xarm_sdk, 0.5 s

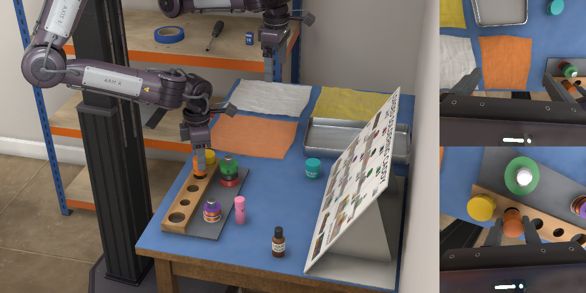R 235 -142 855, 0 0 -100, 53 -85 0, 34. L 361 107 1023, 0 0 -100, 0 -100 0, 110. Base. Camera 809 -1360 1755, -33 78 -54, 93 37 -4
right.set_servo_cartesian([235.0, -142.3, 854.6, 180.0, 0.0, 32.2])
right.set_gripper_position(262)
left.set_servo_cartesian([360.8, 106.9, 1023.4, -180.0, 0.1, 0.0])
left.set_gripper_position(850)
base.move(0.0, 0.0, 0.0)

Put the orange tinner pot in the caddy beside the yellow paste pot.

right.set_servo_cartesian([234.1, -141.6, 848.1, 180.0, -0.1, 32.2])
right.set_gripper_position(241)
left.set_servo_cartesian([359.5, 107.2, 1023.6, -180.0, 0.1, 0.0])
base.move(-0.1, -0.1, 0.0)
